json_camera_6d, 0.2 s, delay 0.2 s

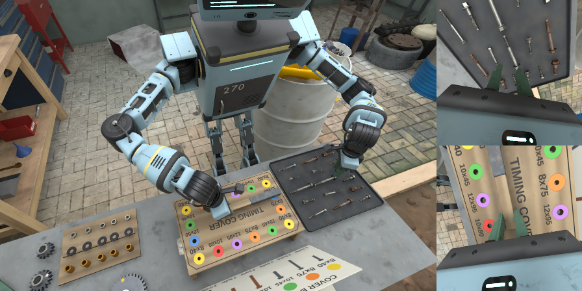R 33 212 729, 38 49 78, 33 72 -61, 21. L 468 98 852, 2 63 77, 29 -74 60, 29. Base. Camera 838, -2 -64 -77
{"right": {"position": [0.033, 0.212, 0.729], "rotation": [0.863, -0.493, -0.113, 0.331, 0.719, -0.611], "gripper": 0.021}, "left": {"position": [0.468, 0.098, 0.852], "rotation": [-0.956, -0.213, 0.202, 0.293, -0.745, 0.599], "gripper": 0.029}, "base": [0.000, 0.000, 0.000]}

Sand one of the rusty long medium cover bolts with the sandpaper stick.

{"right": {"position": [0.034, 0.217, 0.734], "rotation": [0.862, -0.494, -0.113, 0.330, 0.716, -0.616], "gripper": 0.000}, "left": {"position": [0.493, 0.144, 0.827], "rotation": [-1.000, 0.020, 0.017, -0.005, -0.774, 0.634], "gripper": 0.029}, "base": [0.000, 0.000, 0.000]}
